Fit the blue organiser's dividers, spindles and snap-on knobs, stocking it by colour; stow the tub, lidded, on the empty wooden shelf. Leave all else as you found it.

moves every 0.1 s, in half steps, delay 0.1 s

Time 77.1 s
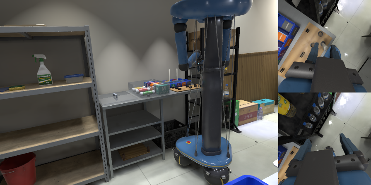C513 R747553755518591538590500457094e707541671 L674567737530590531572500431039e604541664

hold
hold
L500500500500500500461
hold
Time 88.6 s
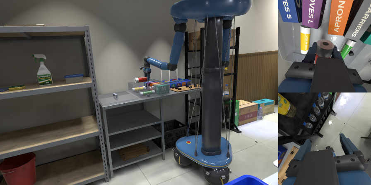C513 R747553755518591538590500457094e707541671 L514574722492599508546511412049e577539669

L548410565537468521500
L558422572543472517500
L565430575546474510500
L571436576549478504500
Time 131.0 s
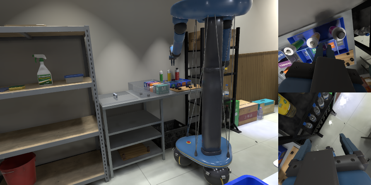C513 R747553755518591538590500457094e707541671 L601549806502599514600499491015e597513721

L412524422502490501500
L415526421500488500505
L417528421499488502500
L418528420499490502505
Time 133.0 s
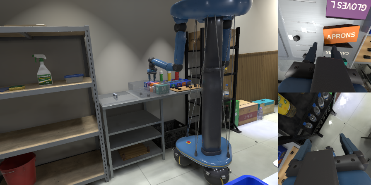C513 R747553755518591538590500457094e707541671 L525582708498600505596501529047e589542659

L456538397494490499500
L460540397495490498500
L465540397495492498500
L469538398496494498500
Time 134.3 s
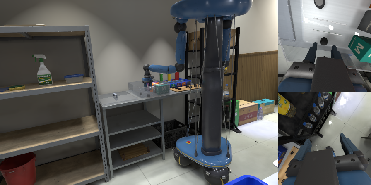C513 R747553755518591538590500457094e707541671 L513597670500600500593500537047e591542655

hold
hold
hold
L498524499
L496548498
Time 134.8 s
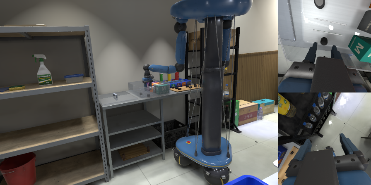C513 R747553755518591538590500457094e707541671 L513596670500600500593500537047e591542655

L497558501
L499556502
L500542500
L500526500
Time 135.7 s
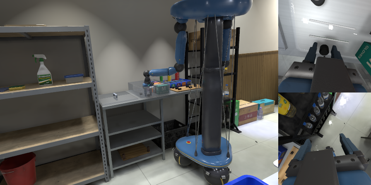C513 R747553755518591538590500457094e707541671 L512612670500600500593500537047e590542655

L500500500500500500460
L500500500500500500460
L500500500500500500470
hold
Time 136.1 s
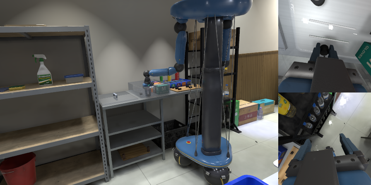C513 R747553755518591538590500457094e707541671 L512612670500600500593500537029e590542655

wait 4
L500476500
L501452503
L503440519499500502500
L506438540500502504500
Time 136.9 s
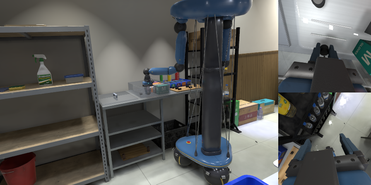C513 R747553755518591538590500457094e707541671 L512605671499600500593500537029e591542655

L513438569503506508500
L518442591506508511500
L522448602509508515500
L527454606512510516500
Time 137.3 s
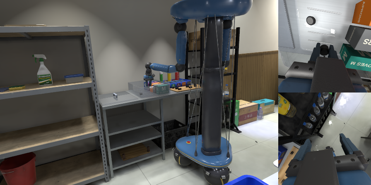C513 R747553755518591538590500457094e707541671 L515592687492600503594507533029e593542655

L531458608516510514500
L535460608517510512500
L537462608517510510500
L542464608516510507500
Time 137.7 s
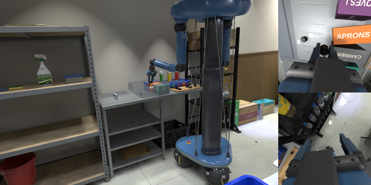C513 R747553755518591538590500457094e707541671 L523581714481597515595514526029e594542655

L544464607515510505500
L549466607514510502500
L551466606513510501500
L554466605510510498500
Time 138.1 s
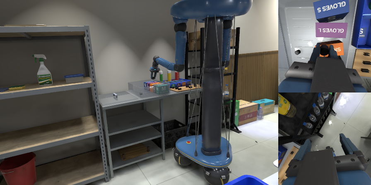C513 R747553755518591538590500457094e707541671 L532575734480595525597515522029e592542658

L556466601507510494500
L559468599503510493500
L562468598499510493500
L563466594495510491500
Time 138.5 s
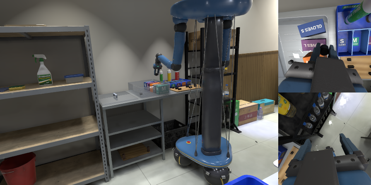C513 R747553755518591538590500457094e707541671 L545567757485594530598511515029e587540669

L565466590491510491500
L568466589488510492500
L569466586488510492500
L570466584486508492500
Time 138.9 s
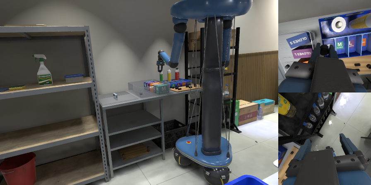C513 R747553755518591538590500457094e707541671 L560560777493597523600506507029e584534689

L573466581484506493500
L575464582483506495500
L576466580483504495500
L576468575484500497500
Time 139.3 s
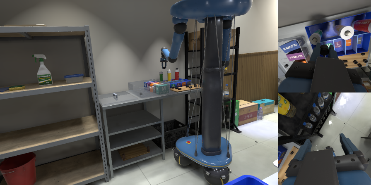C513 R747553755518591538590500457094e707541671 L576553795498599511600502502029e586522711

L573476567487500499500
L565488560490500498500
L544508539
L520522518
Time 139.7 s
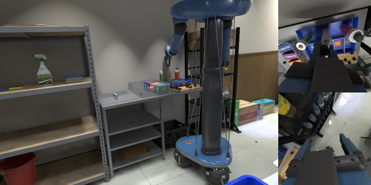C513 R747553755518591538590500457094e707541671 L591549810500600500600500502029e592503729

L505520504500500500500
L500506500
hold
hold
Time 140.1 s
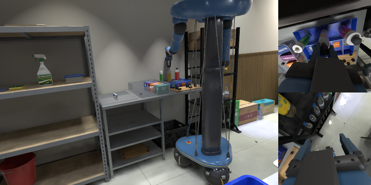C513 R747553755518591538590500457094e707541671 L592552811500600500600500502029e594500731

hold
L500500500
L499510493
L498524484
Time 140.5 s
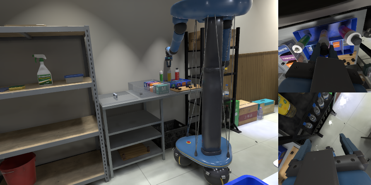C513 R747553755518591538590500457094e707541671 L592552811500600500600500502029e594500731

L499534482
L500534491
L499530497
L500528500
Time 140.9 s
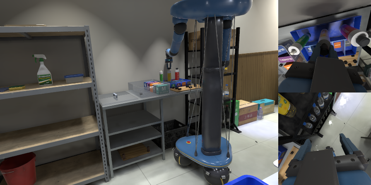C513 R747553755518591538590500457094e707541671 L592559808500600500600500502029e594504728

L501526498
L500524500
L499530497
L499540497
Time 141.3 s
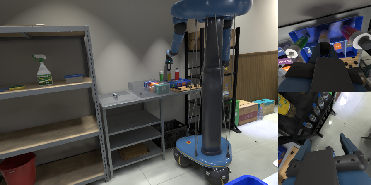C513 R748553754518591538590500457094e707541671 L592563809500600501600500502029e594503729

L499544497
hold
L497532497
L497510497
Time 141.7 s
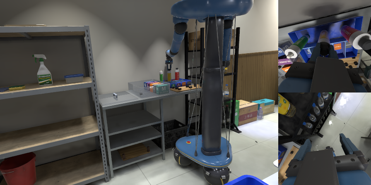C513 R748553754518591538590500457094e707541671 L593563809500600502600500502029e594503729

L497500497
L499498497
hold
L500498496
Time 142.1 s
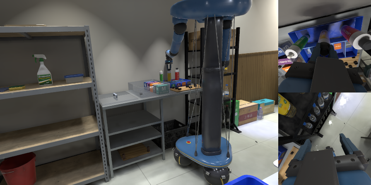C513 R747553755518591538590500457094e707542671 L592563809500600501600500502029e594505728

hold
hold
L500498500498500499513
hold
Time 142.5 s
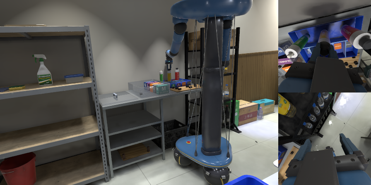C513 R747553755518591538590500457094e707541671 L592563808500600501600500502029e594505728

hold
hold
hold
hold
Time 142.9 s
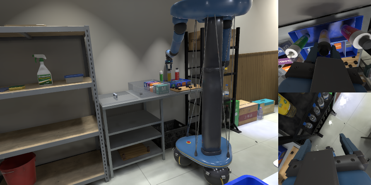C513 R747553755518591538590500457094e707541671 L592563808500600500600500502042e594504728

L498496499
L498474499
L498450499
L489448491502500501500
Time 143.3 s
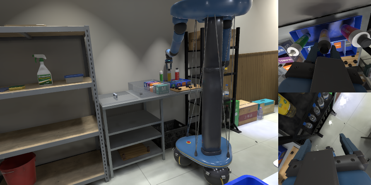C513 R747553755518591538590500457094e707541671 L592559808500600500600500502042e594504728

L474462480504496502500
L451482463506492501500
L429496444511488500500
L418510433514484502500
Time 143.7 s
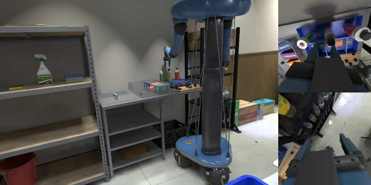C513 R748553755518591538590500457094e707541671 L584552802499600505600500506042e591510724

L416518428516482503503
L420524423515482505500
L423528422515484505500
L425528423515484505500
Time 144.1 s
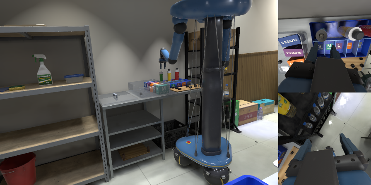C513 R747553755518591538590500457094e707541671 L567556786496599517598501519042e585525706

L428528422515484507500
L428532420513484506500
L429532418511484505500
L430532416506484505500
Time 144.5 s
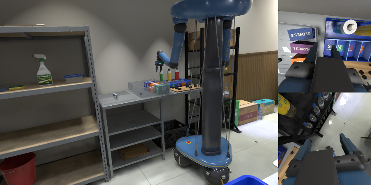C513 R747553755518591538590500457094e707541671 L551562768490596527595502531045e583536686

L432534417505484504500
L434534416503484503500
L435534414500484504500
L435534414499484502500
